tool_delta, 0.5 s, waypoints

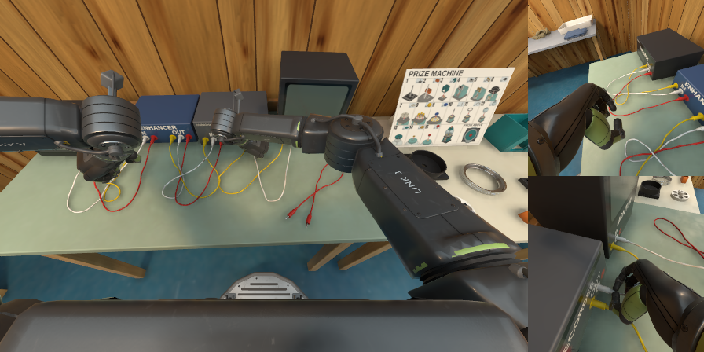R -36 482 483, -22 84 49, 97 26 -1, 0, tips 17 38 107, 20 53 109, 6 45 63, -10 43 56, -22 42 51. L -338 346 288, -8 91 40, 98 0 19, 7, tips 18 -31 107, 18 -63 108, 6 -43 74, -10 -40 66, -22 -39 60. Base. Head 0 54. Camera 1325, 0 81 59, 100 0 0

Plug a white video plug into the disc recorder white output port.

R497500499500500500501t501505498i499494497m500500502r500500501l501500501 L500500500500500500499t500499501i499500500m500500500r500500500l500500500 B500500500 E499500
